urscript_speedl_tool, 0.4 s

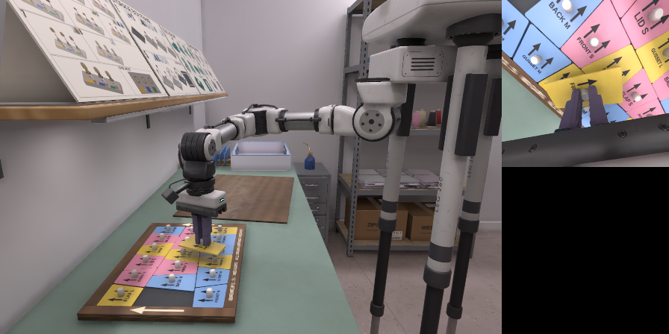R -117 345 701, 1 100 0, -89 0 45, 12. Base. Camera 410, 0 23 97, 100 1 0

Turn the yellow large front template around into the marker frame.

speedl(in_tool([0.260, -0.026, 0.017, 0.00, 0.01, -0.74]), a=5)
rq_move(255)
set_base([0.000, 0.000, 0.000])
